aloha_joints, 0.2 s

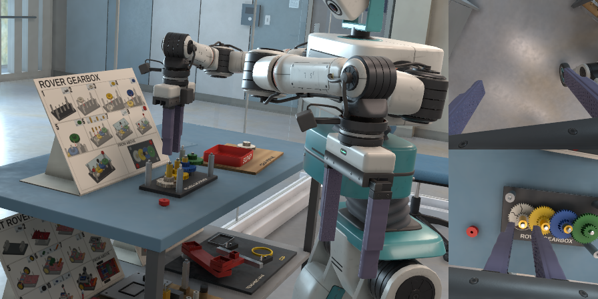R joints 80 50 -73 109 -93 102 -81, 436 -230 961, 0 -1 -100, -66 -75 1, 28. L joints 94 -7 82 109 83 96 77, 314 517 994, 0 0 -100, 0 -100 0, 128. Torso joints 366. Base. Camera 756 1340 1351, -27 -93 -23, -96 26 8
[1.646, -0.128, 1.433, 1.905, 1.451, 1.684, 1.352, 1.00, 1.403, 0.873, -1.267, 1.900, -1.621, 1.778, -1.414, 0.22, 0.366, 0.000, 0.000, 0.000]

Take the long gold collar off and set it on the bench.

[1.646, -0.126, 1.434, 1.904, 1.452, 1.684, 1.352, 1.00, 1.388, 0.879, -1.270, 1.903, -1.632, 1.757, -1.450, 0.22, 0.366, 0.000, 0.000, 0.000]
